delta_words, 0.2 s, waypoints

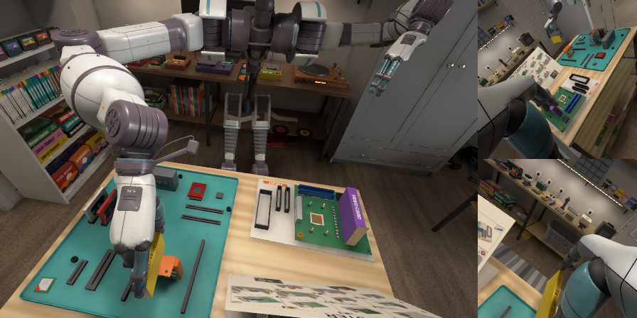R -145 445 196, 1 99 -12, 0 -12 -99, 75, tips 21 -8 153, 21 120 155, 9 56 79. L 537 309 784, 0 100 0, 62 0 78, 119, tips 21 12 152, 34 -127 155, 9 -129 155. Base. Camera 694, 4 67 74, 100 -7 0

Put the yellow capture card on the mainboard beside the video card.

R right 51 up 9 away 17 cw 1 close 15t501534502i502469502m500500500 L right 1 tipaway 0t501500500i500498500m500499500 B500500500
